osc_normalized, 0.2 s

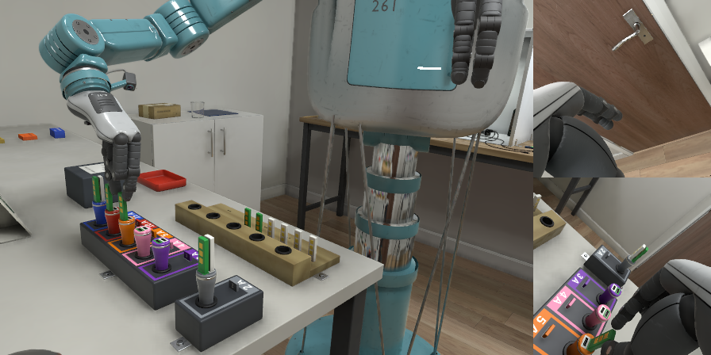R 520 -325 128, 1 2 -100, 42 91 2, 7, tips 13 31 123, 16 61 125, 7 45 62. L 464 92 310, 0 0 -100, -100 0 0, 96, tips 15 12 123, 21 -106 124, 4 -106 125. Base. Camera 947 70 313, -89 -36 -28, -39 92 4

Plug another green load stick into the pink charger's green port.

[-0.116, 0.069, 0.061, 0.000, 0.000, 0.000, 0.84, 0.005, 0.008, 0.006, 0.000, 0.000, 0.000, 0.000, -0.006, 0.026, 0.000, 0.000, 0.000, 0.000, 0.000, 0.000, -1.00, 0.000, 0.000, 0.000, 0.000, 0.000, 0.000, 0.000, 0.000, 0.000, 0.000, 0.000, 0.000]
